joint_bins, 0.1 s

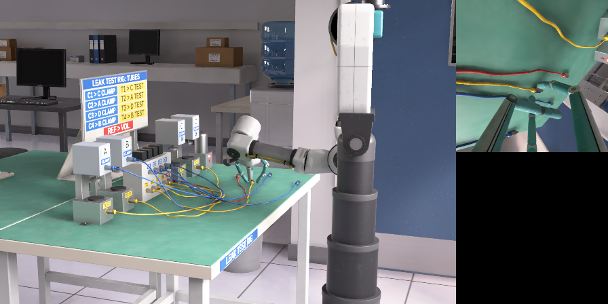R joints -4 -8 14 103 -47 -83 71, 365 -488 10, 4 -66 -75, 5 -75 67, 49, tips 0 53 154, 18 10 200, -17 10 199. Torso joints 467. Base. Camera -22 1854 562, 19 -96 -18, -98 -20 0

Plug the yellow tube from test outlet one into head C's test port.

128 128 128 128 128 128 128 72 128 128 128 128 128 128 128 128 128 128 128 128 128
